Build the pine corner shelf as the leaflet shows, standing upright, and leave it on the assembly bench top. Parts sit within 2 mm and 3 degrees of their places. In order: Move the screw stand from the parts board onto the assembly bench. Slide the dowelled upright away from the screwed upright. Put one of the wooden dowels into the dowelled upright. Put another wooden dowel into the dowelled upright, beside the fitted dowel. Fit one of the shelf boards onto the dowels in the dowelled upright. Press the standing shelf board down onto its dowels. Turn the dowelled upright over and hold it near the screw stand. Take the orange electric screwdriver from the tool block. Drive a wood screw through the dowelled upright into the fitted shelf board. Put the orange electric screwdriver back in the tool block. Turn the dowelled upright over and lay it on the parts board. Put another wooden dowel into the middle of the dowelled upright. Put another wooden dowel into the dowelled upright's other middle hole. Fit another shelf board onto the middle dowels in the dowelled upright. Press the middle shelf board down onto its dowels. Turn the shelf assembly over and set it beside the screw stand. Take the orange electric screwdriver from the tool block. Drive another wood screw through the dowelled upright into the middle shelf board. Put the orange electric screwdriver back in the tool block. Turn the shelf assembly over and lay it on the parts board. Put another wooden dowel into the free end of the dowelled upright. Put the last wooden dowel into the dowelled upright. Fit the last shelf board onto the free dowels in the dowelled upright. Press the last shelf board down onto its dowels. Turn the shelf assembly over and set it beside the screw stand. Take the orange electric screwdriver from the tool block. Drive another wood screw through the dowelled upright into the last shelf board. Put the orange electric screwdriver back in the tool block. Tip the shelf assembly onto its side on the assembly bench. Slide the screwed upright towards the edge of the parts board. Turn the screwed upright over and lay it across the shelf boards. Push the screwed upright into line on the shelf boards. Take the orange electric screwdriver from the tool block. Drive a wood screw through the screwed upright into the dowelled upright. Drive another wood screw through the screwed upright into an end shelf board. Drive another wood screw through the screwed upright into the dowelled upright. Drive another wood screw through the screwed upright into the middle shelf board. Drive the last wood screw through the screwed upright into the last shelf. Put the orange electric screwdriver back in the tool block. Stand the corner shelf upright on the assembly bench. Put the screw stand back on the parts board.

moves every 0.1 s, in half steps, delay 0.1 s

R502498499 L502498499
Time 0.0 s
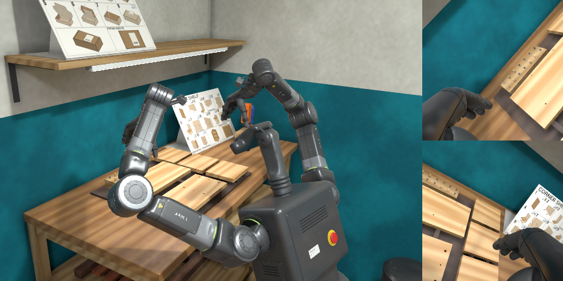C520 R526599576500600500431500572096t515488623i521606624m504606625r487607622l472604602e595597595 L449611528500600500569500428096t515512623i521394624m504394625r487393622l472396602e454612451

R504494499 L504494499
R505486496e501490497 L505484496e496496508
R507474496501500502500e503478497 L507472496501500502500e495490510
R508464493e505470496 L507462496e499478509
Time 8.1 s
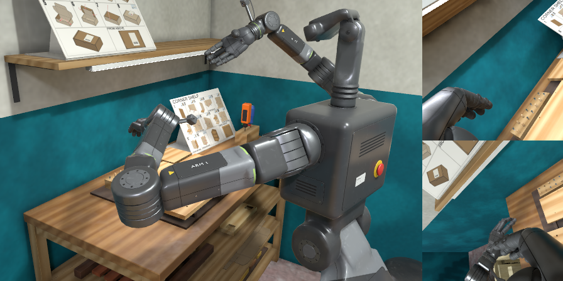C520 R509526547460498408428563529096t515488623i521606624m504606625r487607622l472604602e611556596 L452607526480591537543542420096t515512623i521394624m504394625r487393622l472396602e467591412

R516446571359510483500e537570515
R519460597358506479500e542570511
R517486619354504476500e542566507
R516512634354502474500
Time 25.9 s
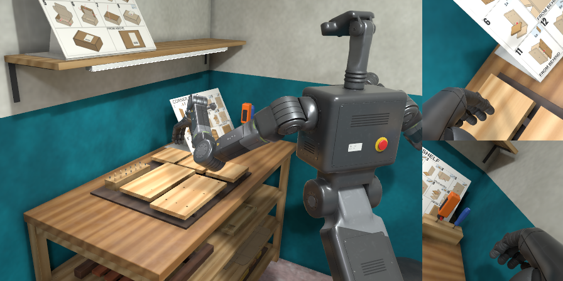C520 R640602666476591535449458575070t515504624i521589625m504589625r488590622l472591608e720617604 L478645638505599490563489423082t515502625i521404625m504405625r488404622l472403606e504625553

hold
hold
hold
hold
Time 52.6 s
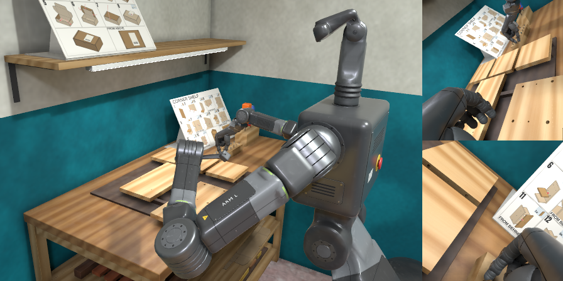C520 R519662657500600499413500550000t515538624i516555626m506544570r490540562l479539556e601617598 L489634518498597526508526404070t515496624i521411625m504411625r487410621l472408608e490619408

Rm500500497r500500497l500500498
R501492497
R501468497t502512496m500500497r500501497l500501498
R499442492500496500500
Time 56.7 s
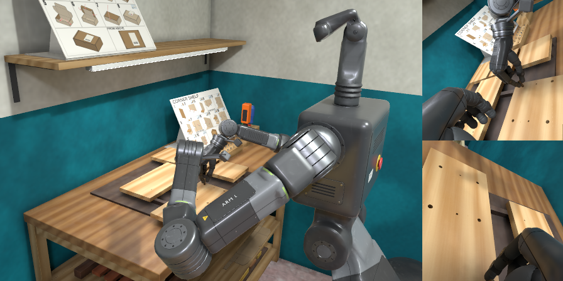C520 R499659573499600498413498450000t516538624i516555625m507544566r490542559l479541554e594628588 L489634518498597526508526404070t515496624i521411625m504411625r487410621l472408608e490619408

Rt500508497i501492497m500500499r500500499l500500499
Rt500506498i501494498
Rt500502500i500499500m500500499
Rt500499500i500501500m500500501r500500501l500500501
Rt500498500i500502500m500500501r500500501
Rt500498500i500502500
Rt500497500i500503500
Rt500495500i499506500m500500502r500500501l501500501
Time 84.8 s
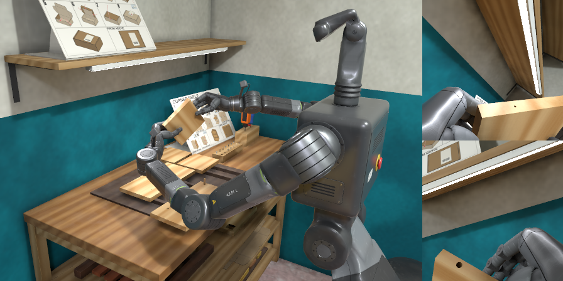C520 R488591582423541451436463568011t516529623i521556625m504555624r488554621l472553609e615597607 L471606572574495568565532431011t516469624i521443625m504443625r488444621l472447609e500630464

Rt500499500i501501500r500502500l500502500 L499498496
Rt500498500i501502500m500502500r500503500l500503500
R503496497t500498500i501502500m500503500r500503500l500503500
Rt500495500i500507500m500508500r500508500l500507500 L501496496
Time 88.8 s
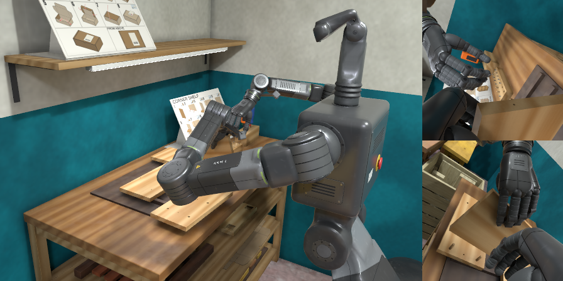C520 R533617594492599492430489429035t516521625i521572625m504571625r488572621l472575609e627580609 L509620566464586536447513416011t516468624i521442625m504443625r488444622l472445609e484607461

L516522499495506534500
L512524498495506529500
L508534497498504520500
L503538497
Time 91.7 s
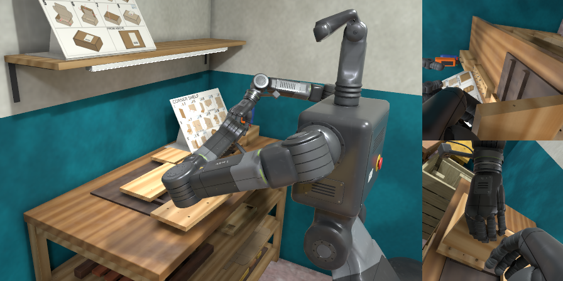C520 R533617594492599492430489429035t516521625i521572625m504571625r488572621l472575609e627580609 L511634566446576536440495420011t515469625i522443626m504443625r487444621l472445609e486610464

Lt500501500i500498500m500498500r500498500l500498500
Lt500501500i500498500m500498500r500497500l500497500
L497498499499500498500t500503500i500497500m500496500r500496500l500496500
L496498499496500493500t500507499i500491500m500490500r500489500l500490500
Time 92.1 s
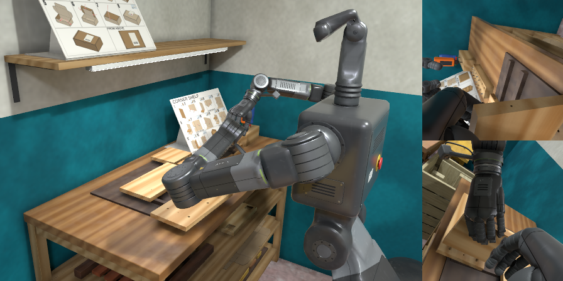C520 R533617594492599492430489429035t516521625i521572625m504571625r488572621l472575609e627580609 L511635566446576536440495420016t515471625i522440626m504441625r487442621l472443609e486611464

L492496503492498488500t500510499i500488500m500488500r500488500l500485501
L487494505489498480500t500505500i499491500r500490500
L484496508485496475500l500492500
L482498508485496474500t500499500r500498500
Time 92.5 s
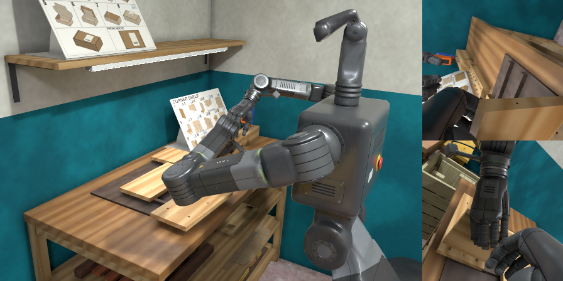C520 R533617594492599492430489429035t516521625i521572625m504571625r488572621l472575609e627580609 L510635567453582531440496420035t515480624i522429626m504430625r487430621l472429610e486609465

L482500508484496472500
L480504509484496472500
R500496494 L480508509484496472500
R493498475502496499500 L480514509483496470500
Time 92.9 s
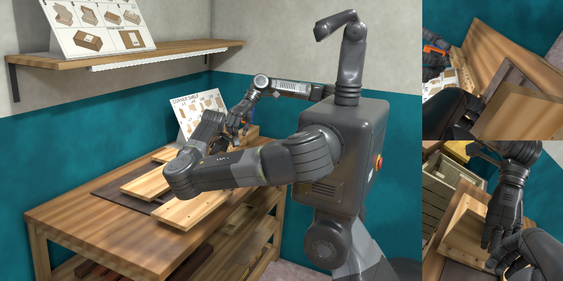C520 R533617594492599492430489429035t516521625i521572625m504571625r488572621l472575609e627580609 L506636569470593519442498418035t515479624i521429626m504428625r487428621l472426609e486607469

R485498450504492499500 L482518508482496472500
R477498427505488496500 L481518506485496474500
R475496414507486496500 L483518506486496477500
R472496406507486496500 L487514505490496482500
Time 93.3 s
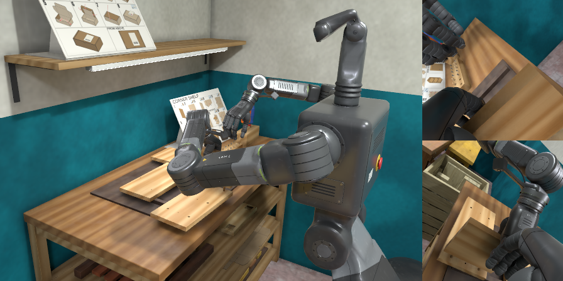C520 R530617585494600494433492426035t516521625i521572625m504571625r488572621l472575609e622580610 L503640571489599506444499417035t515479624i521429626m504428625r487428621l472426609e489606474

R473498402507484496500e439490500 L492510503491498486500
R474508405507484496500 L496504499
R473522414505486496500
R480554441503492497500
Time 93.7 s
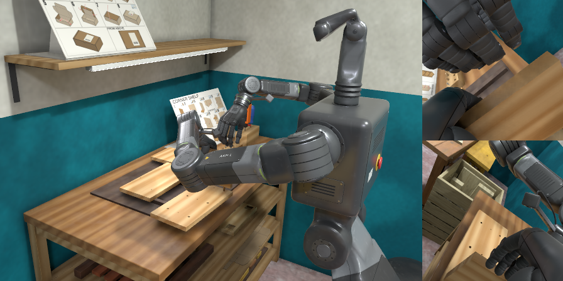C520 R524618566498600499442498419035t516521625i521572625m504571625r488572621l472575609e610578610 L501643572500600499445500416035t515479624i521429626m504428625r487428621l472426609e491606477

R487578475502496499500
R494588494e495534498
R496580501e497530497 L502498499
R496564501e497526497
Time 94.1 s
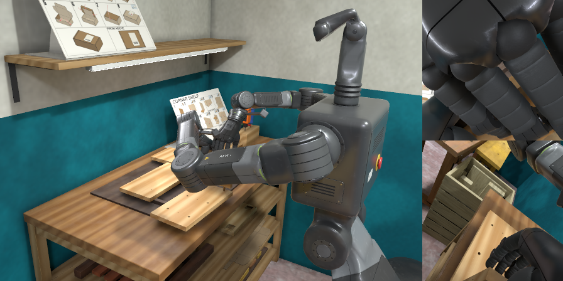C520 R521632559500600501446500416035t516521625i521572625m504571625r488572621l472575609e603584609 L501643572500600500445500416035t515479624i521429626m504428625r487428621l472426609e491606477

R497548499500500500500e497520497
R499526496
hold
R501498497
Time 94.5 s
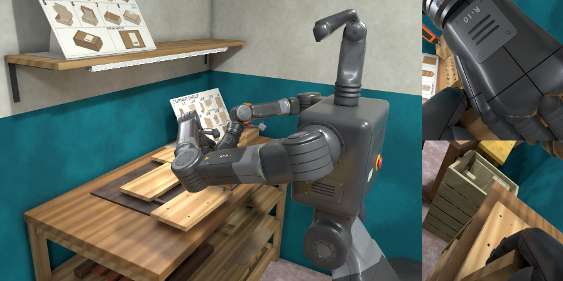C520 R520643559500600500445500416035t516521625i521572625m504571625r488572621l472575609e603588608 L501643572500600500445499416035t515479624i521429626m504428625r487428621l472426609e491606477

hold
hold
R499502498 L501504497
R499508498 L501508497
R501512497 L501512497
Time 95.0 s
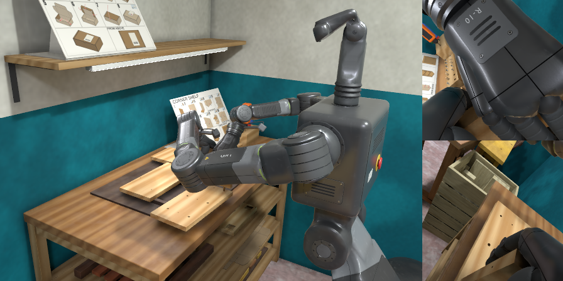C520 R520643559500600500445500416035t516521625i521572625m504571625r488572621l472575609e603588608 L501643572500600500445499416035t515479624i521429626m504428625r487428621l472426609e491606477

R501512497 L499512498
R501514497 L501512497
R501518497 L501514496
R502520499 L499518496
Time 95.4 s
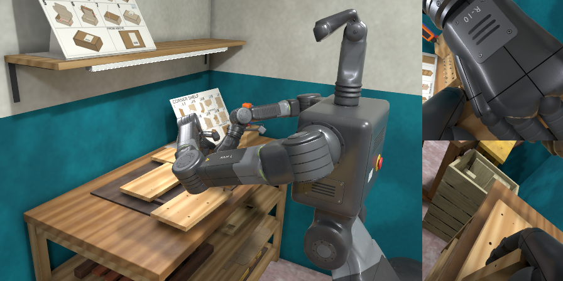C520 R520646559499600500446500416035t516521625i521572625m504571625r488572621l472574609e603589608 L501646572500600500445500416035t515479624i521429626m504428625r487428621l472426609e492607477

R503522501 L499520496
R504522501 L499522496
R504526501 L499524496
R504528501 L499526496
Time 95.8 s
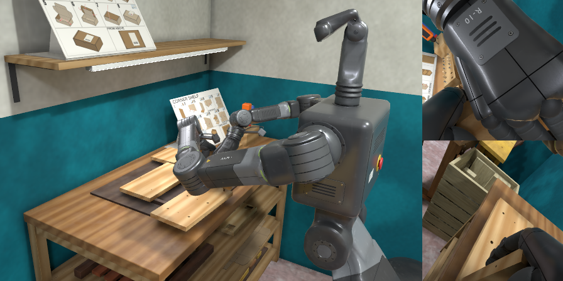C520 R520648559498600501446500416035t516521625i521572625m504571625r488572621l472574609e602591608 L501647572500600500445500416035t515479624i521429626m504428625r487428621l472426609e492608477

R505528502 L499530496
R505530502 L498532494
R505530502 L498532494497500499500
R505532502 L498534494
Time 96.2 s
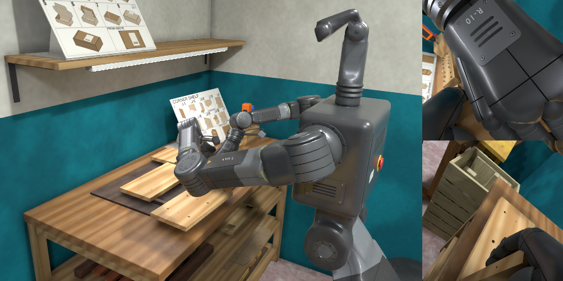C520 R519649559498600501446500416035t516521625i521572625m504571625r488572621l472574609e602591607 L501649572500600501446501416035t515479624i521429626m504428625r487428621l472426609e493609477

R506532504 L498536494
R506534504 L498538494
R508536504 L497538492
R508536504 L496540493
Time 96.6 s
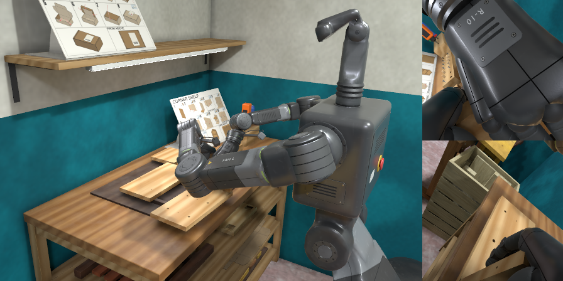C520 R519650559497600501445500416035t516521625i521572625m504571625r488572621l472574609e602592607 L502650573500600502446501416035t515479624i521429626m504428625r487428621l472426609e493610478

R508536506 L496540493
R508538506 L496542493
R508538504 L496542493
R508538504 L497542492
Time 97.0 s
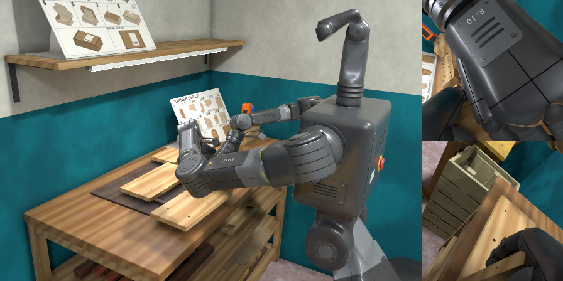C520 R519651559497600502445500416035t516521625i521572625m504571625r488572621l472574609e602592607 L502651573500600502446502416035t515479624i521429626m504428625r487428621l472426609e494610478

R508540506 L497544492
hold
L496544493
R508540506
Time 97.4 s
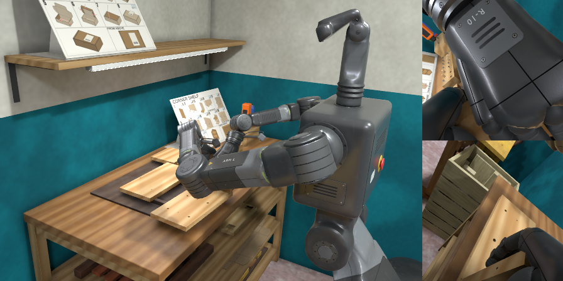C520 R519651558497600502445500416035t516521625i521572625m504571625r488572621l472574609e602593607 L502651573500600502446502416035t515479624i521429626m504428625r487428621l472426609e494610478

L497544491
L497546491
hold
R508540506
hold
hold
L495546491
R508542506
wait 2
R511544507 L497548491
R511546507 L497552491
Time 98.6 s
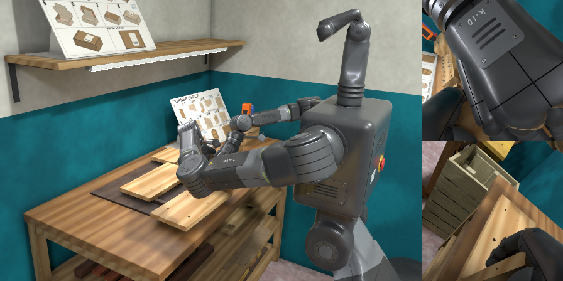C520 R519652558496600502445500416035t516521625i521572625m504571625r488572621l472574609e602593607 L502651573500600502446502416035t515479624i521429626m504428625r487428621l472426609e494610478

R511548507 L497554491
R509548508 L495554491
hold
hold
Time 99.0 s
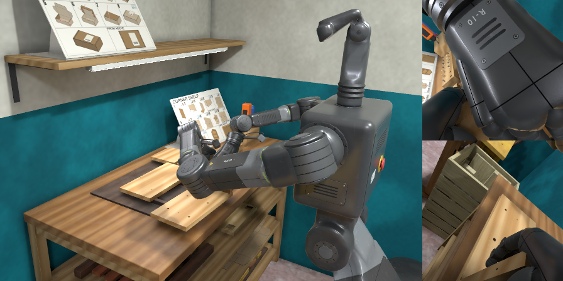C520 R519652558496600502445500416035t516521625i521572625m504571625r488572621l472574609e602593607 L502652573500600502446502416035t515479624i521429626m504428625r487428621l472426609e494611478

Rt499501500
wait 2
R511520507 L497526491
R509490508 L495496491
R504450507 L496456495
R501412504 L497416497
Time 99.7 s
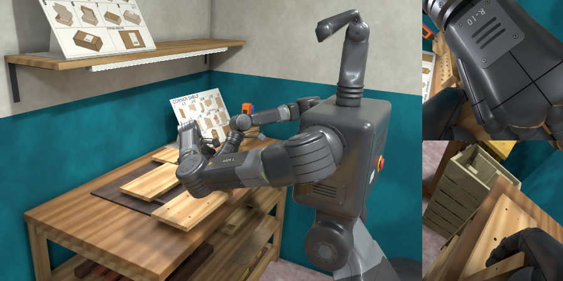C520 R520651559499600502446501416034t515522625i521572625m504571625r488572621l472574609e602593607 L501651572500600500446500416035t515479624i521429626m504428625r487428621l472426609e494610478

R501396497e498456505 L503394497
R502400493e498456505 L504400494
R501418496e494466502 L503418497
R497442499e496476501 L500442500
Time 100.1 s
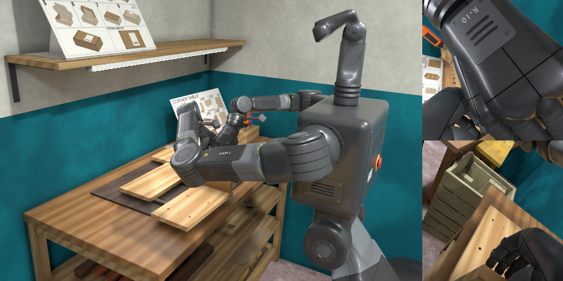C520 R520632560500600501445500416034t515522625i521572625m504571625r488572621l472575609e602584608 L501632572500600500446500416035t515479624i521429626m504428625r487428621l472426609e490602479

R497468499 L500466500
R499490498
hold
hold
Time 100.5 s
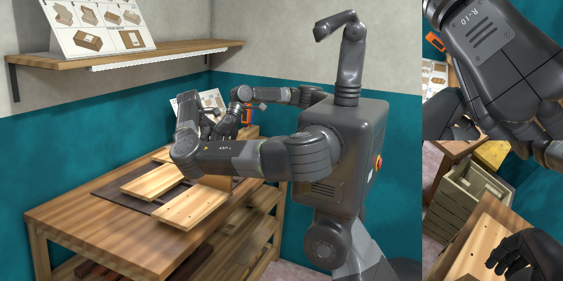C520 R519624560500600500445500416034t515522625i521572625m504571625r488572621l472575609e602581609 L501625573500600500445500416035t515479624i521429626m504428625r487428621l472426609e490597480

hold
hold
L499502498
hold
R499500496
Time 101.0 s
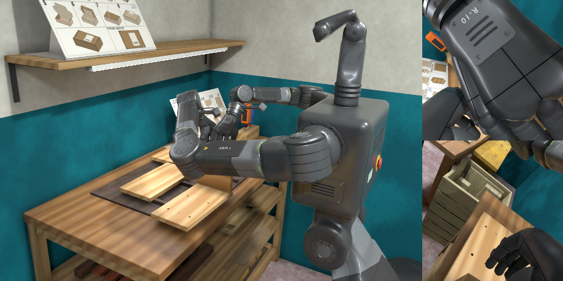C520 R519624560500600500446500416034t515522625i521572625m504571625r488572621l472575609e602581609 L501625573500600500446500416035t515479624i521429626m504428625r487428621l472426609e490598480

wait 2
R501500497
Lt500503501i500495501m500498500r500501500
Lt500513502i501484502m500489502r500511495l502506499
Lt500525500i502473500m501477501r502529475l505523490
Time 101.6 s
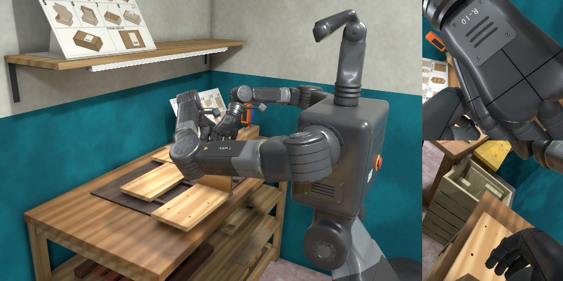C520 R519625560500600500446500416034t515522625i521572625m504571625r488572621l472575609e602581609 L501625573500600500446500416037t515479625i521428626m504428625r487428621l472426609e490598480

Lt500528498i503473498m502471500r503531455l507533472
Lt500522497i502481497m502476498r503518457l505528458
Lr501505473l502512465
Ll500502478
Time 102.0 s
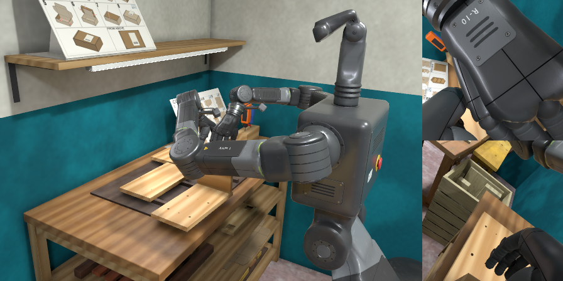C520 R519625560500600500446500416034t515522625i521572625m504571625r488572621l472575609e602581609 L501625573500600500446500416096t515508624i524397625m506399626r490461580l479460582e490598480

Ll500499492
Lr500499495l500499496
Rt500496500i500505501m500502500 Lr500499496
Rt500486501i501516502m501511501r500489495l501495499
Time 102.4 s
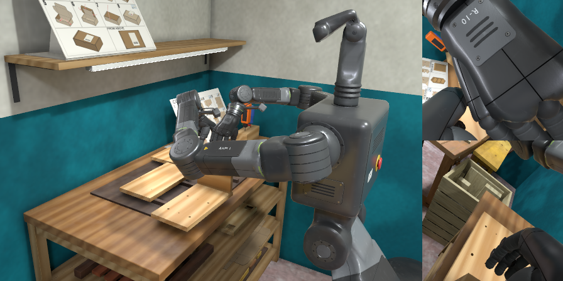C520 R519625560500600500446500416034t515522625i521572625m504571625r488572621l472575609e602581609 L501625573500600500446500416096t515513623i524396625m506394625r490461569l479461561e490598480

Rt500474501i502527501m502523502r501473477l504478490
Rt501471498i502527498m502530500r502469457l507464469
Rt501479497i502518497m502524499r502482454l505472458
Rr501494472l502488463
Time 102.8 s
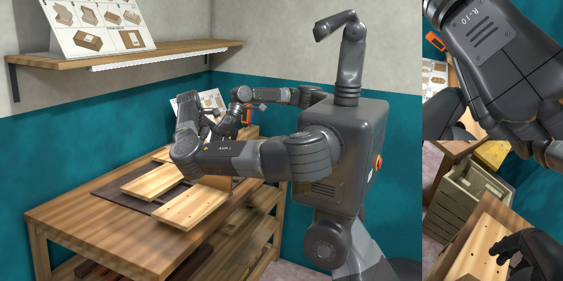C520 R519625560500600500446500416082t515498626i523598627m505593627r489545598l477551598e602581609 L501625573500600500446500416096t515513623i524396625m506394625r490460566l478461560e490598480

Rl500498482
Rr500500498l501500495
Rr500501496l500500497
Rr500500498l501500498
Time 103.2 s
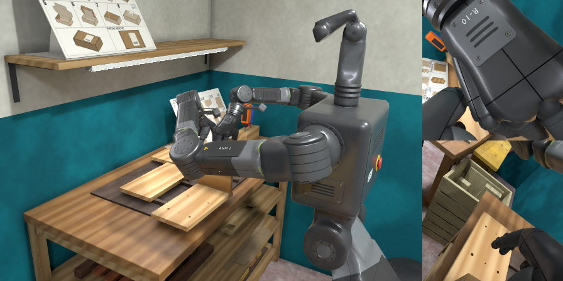C520 R519625560500600500446500416096t515488623i524606624m506606626r490539570l479538563e602581609 L501625573500600500446500416096t515513623i524396625m506394625r490460566l478461560e490598480

Rt500507501i500494501m500498499r500500497l500501497 L501498496500498500500t500492501i500503500m500503500
Rt499513501i500489501m500492499 L493496486500490500500t500487501i500508500m500509500
Rt499515501i500486501m500489500 L483496474501480497500t500484501i500511500m500512500
Rt500513500i500488500m500487500 L472494463501472496500t500486500m500512500
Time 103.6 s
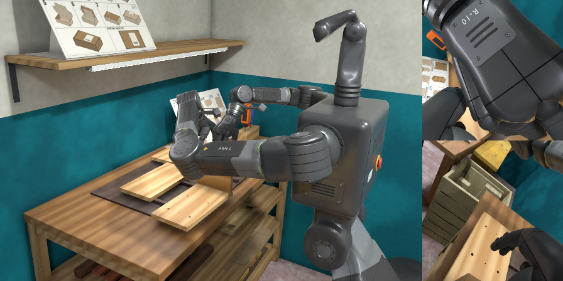C520 R519625560500600500446500416092t515495624i524599625m506603625r490540567l479539560e602581609 L500625572500600499448500415092t515505624i523400626m506397625r490460566l478461560e489598479

R499498496500502500500t500512500i500488500m500487500 L466494457500468494500t500487500i500509499m500512500e474508448
R493496498500510500500t500514500i500489500m500488500 L465492455500464494500t500487500i500512500m500512500
R487496498500518500500t500509500i500488500m500488500 L465492453500462494500t500487500i500513500m500512500
R480494498499528498500t500505500i500490500m500488500 L465492453500462494500t500496500i500512500m500512500
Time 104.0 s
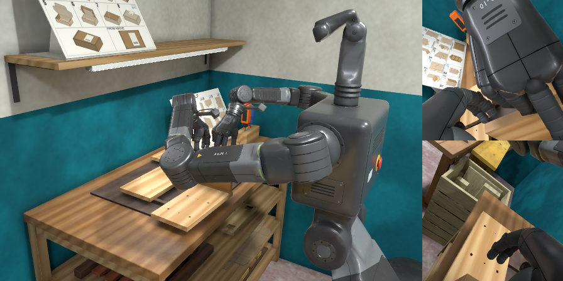C520 R518625560500600500443500418059t515511624i524584626m506587625r490540566l479539559e602581609 L494624564504600500469502405061t515489624i523413625m506413625r490460566l478461560e484600468

R476492498499534498500t500503500i500495500m500490500 L462494452500460494500t500498500i500505500m500510500
R472492499497536499500i500497500m500495500 L465494453500462494500t500498500i500505500m500505500
R472492499497538499500t500503500m500497500 L465492453501462496500m500503500
R472492499499540498500t500499500m500499500 L465492453498462494500t500501500i501500500m500501500
